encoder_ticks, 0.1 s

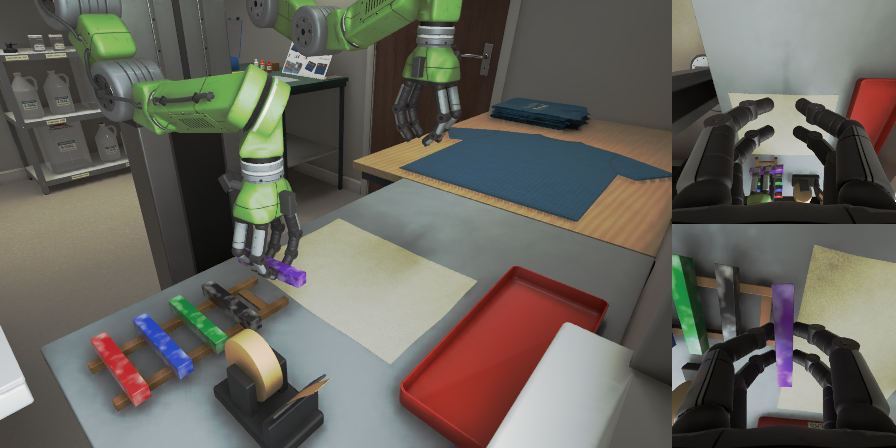R joints -8 -27 51 75 137 124 45, 411 -150 65, 0 0 -100, -19 98 -1, 14, tips 18 -14 146, 18 15 146, -18 15 146, -18 -15 146. L joints -4 -23 84 54 116 152 -60, 470 170 225, 0 0 -100, 100 0 0, 23, tips 18 20 147, 18 -19 146, -18 -19 146, -18 19 146. Torso joints 802. Base. Camera 849 -459 425, -60 64 -48, 72 69 1
1952,1740,2632,2907,3602,3455,2555,14,18,-14,146,18,15,146,-18,15,146,-18,-15,146,2003,1783,3005,2658,3370,3783,1363,23,18,20,147,18,-19,146,-18,-19,146,-18,19,146,802,0,0,2048

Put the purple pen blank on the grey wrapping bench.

1916,1770,2639,2868,3610,3454,2446,0,18,5,137,18,-14,131,-18,-14,131,-18,13,132,2003,1783,3005,2658,3370,3783,1363,24,18,20,147,18,-20,146,-18,-20,146,-18,20,146,802,0,0,2048
